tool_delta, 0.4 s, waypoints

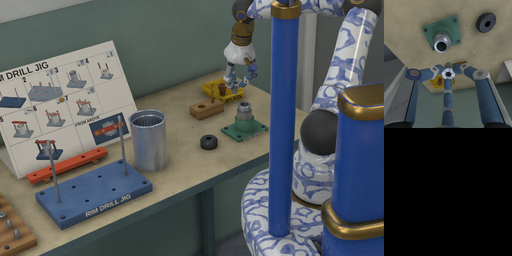R 97 822 1706, -9 97 21, -98 -13 16, 23, tips 0 -19 146, 17 10 146, -17 10 146. Base. Camera 982, -2 50 87, 100 5 0

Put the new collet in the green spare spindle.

R518474502515522500485t500508496i488493495m511493495 B500500500
